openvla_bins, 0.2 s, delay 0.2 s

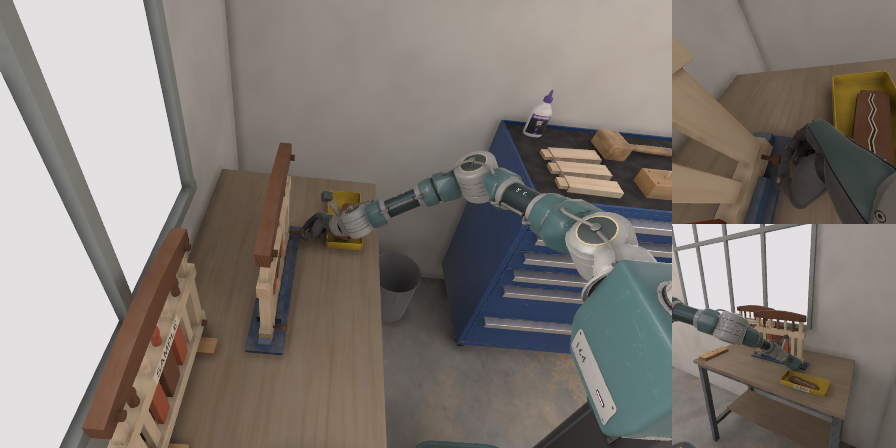R -106 33 1268, -80 52 31, 1 -50 87, 0, tips 17 40 106, 19 51 107, 6 44 71, -10 40 63, -20 39 56. Base. Camera 951, 9 -71 -70

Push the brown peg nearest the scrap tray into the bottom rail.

122 127 128 128 128 128 0 130 143 117 131 115 118 128 128 127 128 128 128 127 129 128 128 128 128
